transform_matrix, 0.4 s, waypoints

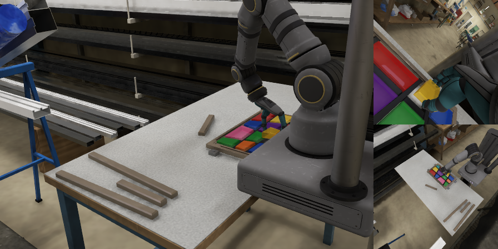R 267 -180 63, 0 0 -100, -100 2 0, 39, tips 12 12 105, 18 64 106, 4 65 106. Base. Camera -242 851 575, 59 -70 -39, -77 -63 -4
matrix: -0.020 -1.000 -0.001 0.267 -1.000 0.020 0.002 -0.180 -0.002 0.001 -1.000 0.063; gripper: 0.039; thumb: 0.012 0.012 0.105; index: 0.018 0.064 0.106; middle: 0.004 0.065 0.106
base: 0.000 0.000 0.000

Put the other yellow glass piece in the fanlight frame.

matrix: -0.029 -1.000 -0.007 0.266 -1.000 0.029 -0.007 -0.183 0.007 0.007 -1.000 0.045; gripper: 0.024; thumb: 0.014 0.027 0.103; index: 0.018 0.055 0.104; middle: 0.004 0.059 0.104
